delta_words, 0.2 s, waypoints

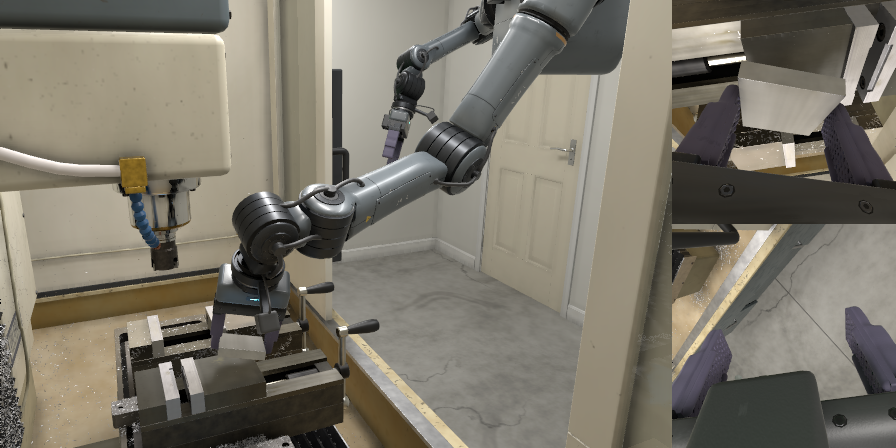R 151 234 1463, -26 91 -32, 21 37 90, 94. L -136 378 697, -24 91 33, -97 -19 -16, 65. Base. Camera 1465, 0 28 96, 100 0 0

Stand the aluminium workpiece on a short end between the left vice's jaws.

R right 0 tipaway 0 L right 6 up 7 near 4 tipnear 7 cw 5 tipleft 3 close 12 B500500500
